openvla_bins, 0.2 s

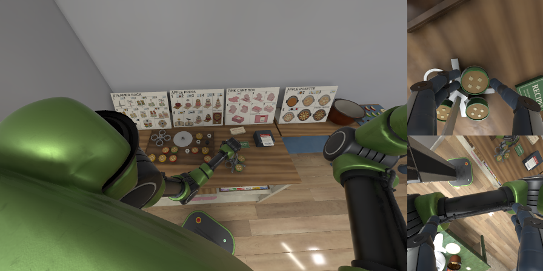R 301 106 176, 0 59 81, 54 -68 49, 126, tips 0 -75 146, 12 74 147, -12 74 147. L 200 139 978, 0 59 81, 50 -70 51, 53, tips 0 35 145, 12 -35 147, -12 -34 147. Base. Head 33 54. Camera 1706, 0 -59 -81

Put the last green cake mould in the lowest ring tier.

128 128 128 128 128 128 255 128 128 128 128 128 128 128 128 128 111 118 117 128 122 119 109 128 128 128 128 128 128 128 128 128 128 128 128 128 128
